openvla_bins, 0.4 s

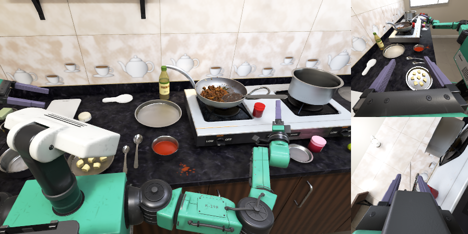R 426 -38 863, 27 -80 54, 39 61 69, 46. L -459 -68 723, 87 15 48, 31 59 -74, 80. Camera 710, 2 -79 -61

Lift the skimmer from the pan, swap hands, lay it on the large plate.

132 129 129 137 140 119 148 128 128 128 128 128 128 255
